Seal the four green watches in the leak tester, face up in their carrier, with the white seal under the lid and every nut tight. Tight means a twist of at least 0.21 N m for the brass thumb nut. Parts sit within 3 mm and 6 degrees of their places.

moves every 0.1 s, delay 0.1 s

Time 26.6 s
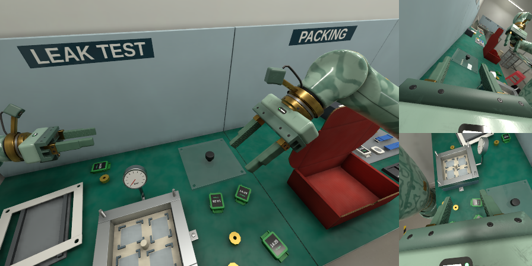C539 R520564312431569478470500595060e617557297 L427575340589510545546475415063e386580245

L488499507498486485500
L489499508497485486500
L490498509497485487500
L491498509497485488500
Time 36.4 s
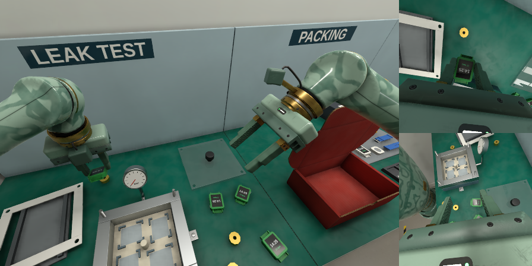C539 R520565313431569478470500595060e617557297 L433589322494599512591500541039e390555263

L513498479501519495500
L512499480501519495500
L512499480501519495500
L511499480502519496500
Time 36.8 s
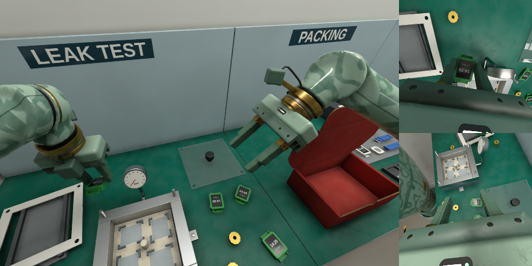C539 R520565313431569478470500595060e617557297 L438589314505599514599493514039e387559259

L510500481503519496500
L511500483504519496500
L513500486504518496500
L514501488504519497500
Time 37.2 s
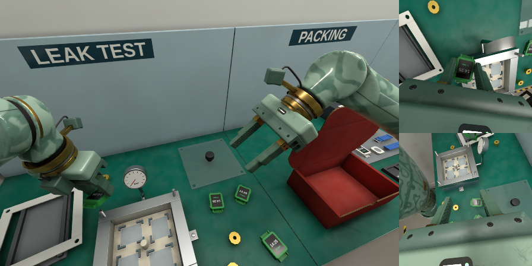C539 R520565313431569478470500595060e617557297 L443589306514598516598488486039e385564254

L515502490505519497500e506520497
L515502492506518496500
L514503492506518496500
L513504492506518497500
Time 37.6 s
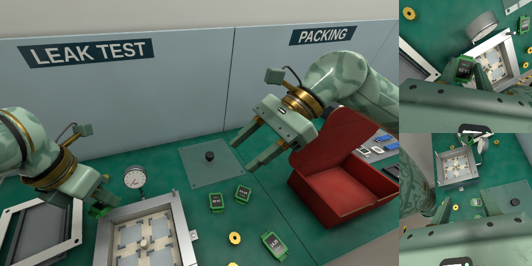C539 R520564312431569478470500595060e617557297 L449589302524596518590485459039e387572252

L513505493506518497500
L512506493507518497500
L511507492507518497500
L511507491507518497500
